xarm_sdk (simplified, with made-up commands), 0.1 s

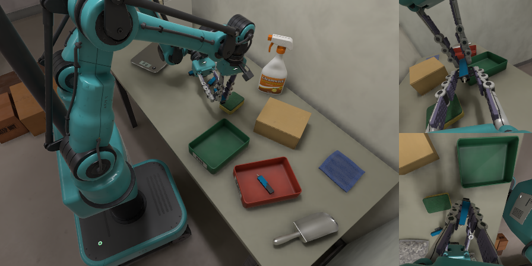R 501 -39 899, -15 0 -99, -99 0 15, 17. L 498 -2 870, -1 -97 -26, -100 1 0, 40. Camera 160 -622 1583, 23 54 -81, 92 -40 -1
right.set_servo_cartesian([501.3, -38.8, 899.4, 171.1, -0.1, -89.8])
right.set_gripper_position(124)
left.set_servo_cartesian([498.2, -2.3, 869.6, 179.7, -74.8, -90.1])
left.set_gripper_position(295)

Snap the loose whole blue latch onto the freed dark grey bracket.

right.set_servo_cartesian([504.7, -38.9, 897.5, 173.3, 0.0, -89.8])
right.set_gripper_position(0)
left.set_servo_cartesian([498.4, -2.4, 869.5, 179.9, -74.9, -90.4])
left.set_gripper_position(223)
